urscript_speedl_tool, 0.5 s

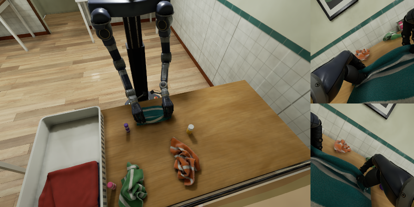R -95 897 506, 33 77 -55, 21 -62 -75, 5, tips 18 32 124, 21 52 126, 9 52 128, -13 47 122, -28 49 109. L 67 897 549, -1 78 -63, -21 62 76, 5, tips 15 -31 124, 21 -51 126, 1 -50 127, -13 -49 123, -28 -49 109. Base. Camera 1733, -1 80 59, 100 1 0

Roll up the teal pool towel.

speedl(in_tool([0.001, 0.030, -0.024, 0.26, -0.02, 0.05]), a=5) # right
rq_move(255) # right
set_thumb([0.000, 0.000, 0.000]) # right
set_index([0.000, 0.000, 0.000]) # right
set_middle([0.000, 0.000, 0.000]) # right
set_ring([0.000, 0.000, 0.000]) # right
set_little([0.000, 0.000, 0.000]) # right
speedl(in_tool([0.006, -0.032, -0.024, -0.25, 0.01, -0.03]), a=5) # left
rq_move(254) # left
set_thumb([0.000, 0.000, 0.000]) # left
set_index([0.000, 0.000, 0.000]) # left
set_middle([0.000, 0.000, 0.000]) # left
set_ring([0.000, 0.000, 0.000]) # left
set_little([0.000, 0.000, 0.000]) # left
set_base([0.000, 0.000, 0.000])
